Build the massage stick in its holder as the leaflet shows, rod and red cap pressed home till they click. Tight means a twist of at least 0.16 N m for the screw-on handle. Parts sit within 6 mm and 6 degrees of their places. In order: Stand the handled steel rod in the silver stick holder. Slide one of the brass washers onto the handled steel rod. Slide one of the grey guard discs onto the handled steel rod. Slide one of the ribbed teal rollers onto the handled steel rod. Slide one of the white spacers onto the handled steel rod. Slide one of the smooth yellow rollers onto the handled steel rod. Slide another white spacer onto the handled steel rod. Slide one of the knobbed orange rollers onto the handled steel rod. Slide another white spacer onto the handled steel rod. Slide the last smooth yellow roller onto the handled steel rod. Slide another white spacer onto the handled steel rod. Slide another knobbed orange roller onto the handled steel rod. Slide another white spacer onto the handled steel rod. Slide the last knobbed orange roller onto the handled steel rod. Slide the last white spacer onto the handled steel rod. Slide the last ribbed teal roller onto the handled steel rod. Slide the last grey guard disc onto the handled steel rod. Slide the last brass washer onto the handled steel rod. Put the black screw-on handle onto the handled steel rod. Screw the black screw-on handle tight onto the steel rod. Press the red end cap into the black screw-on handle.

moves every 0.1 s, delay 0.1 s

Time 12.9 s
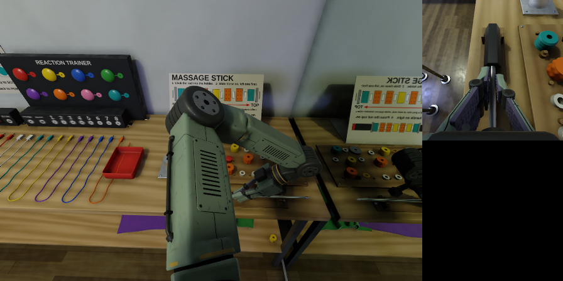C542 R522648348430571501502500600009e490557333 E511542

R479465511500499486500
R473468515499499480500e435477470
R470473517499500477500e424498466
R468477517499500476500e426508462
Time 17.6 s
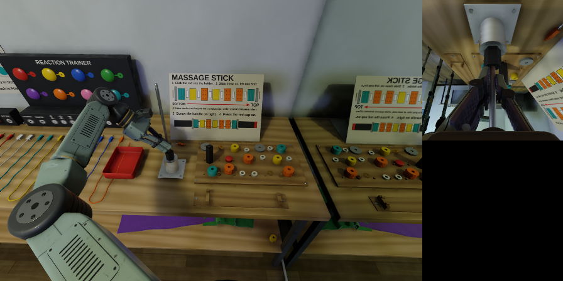C542 R457624383569572499503500600009e427587295 E511542

hold
R500499500
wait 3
R500500500500500500523
hold
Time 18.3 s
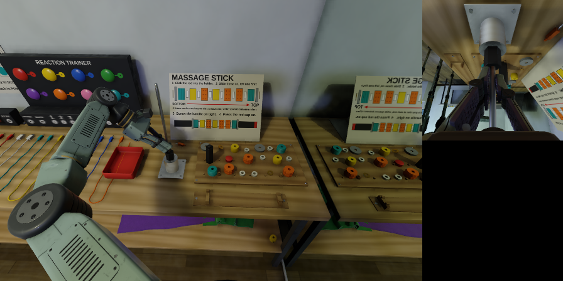C542 R457624383569572499502499600009e427587295 E511542

hold
hold
hold
hold
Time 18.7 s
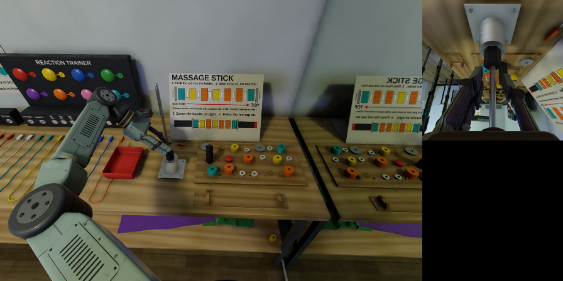C542 R457624383569572499502499600032e427587295 E511542

R496499500
R480495500
R466492499
R462492496500497500500
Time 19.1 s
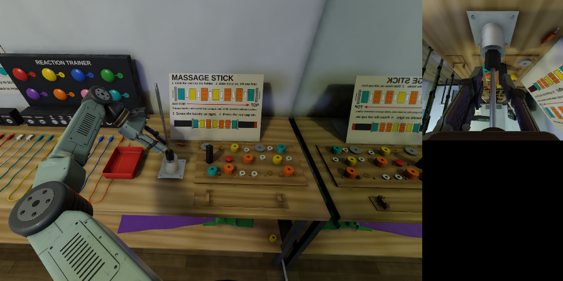C542 R451623383569572499502499600032e428586295 E511542

R467494492499494501500
R484498485499486504500
R499500480498479506500
R508501475498475506500
